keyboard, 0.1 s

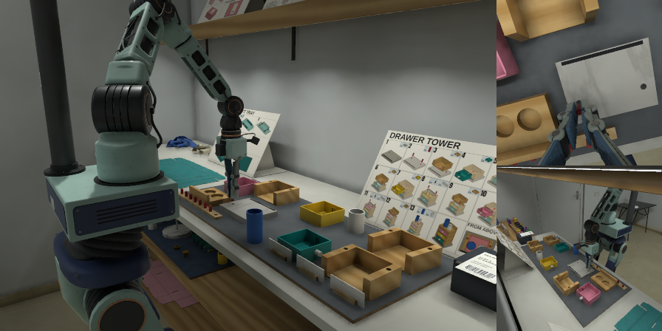R -56 398 1239, 0 100 0, 55 0 -84, 9. Base. Camera 466, 0 24 97, 100 1 0

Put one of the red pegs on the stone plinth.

> d1 f4 x8
